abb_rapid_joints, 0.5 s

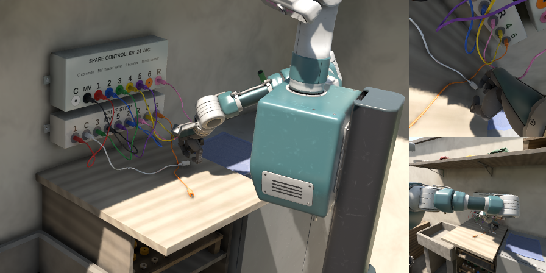R joints 73 79 -100 108 36 -64 77, 470 -440 27, -12 -17 -98, 85 -52 -2, 10, tips 17 29 106, 17 65 108, 7 44 74, -10 40 66, -22 39 59. Torso joints 728. Base. Camera -255 1251 864, 35 -86 -38, -91 -41 9
MoveAbsJ [72.9,79.2,-100.3,107.8,35.7,-64.4,77.2], vmax, fine, tool0;
g_MoveTo 10.2;
Set_thumb [17.3,29.1,106.2];
Set_index [17.5,64.9,107.9];
Set_middle [6.5,43.5,73.9];
Set_ring [-9.9,40.5,66.1];
Set_little [-21.7,39.4,59.4];
Set_torso [728.4];
Set_base [0.0,0.0,0.0];

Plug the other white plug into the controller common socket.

MoveAbsJ [72.6,77.1,-99.8,102.4,36.8,-60.2,73.6], vmax, fine, tool0;
g_MoveTo 10.7;
Set_thumb [17.1,29.2,105.8];
Set_index [17.0,64.8,107.7];
Set_middle [6.5,43.6,73.6];
Set_ring [-9.9,40.6,66.0];
Set_little [-21.8,39.6,58.9];
Set_base [0.2,0.0,0.0];
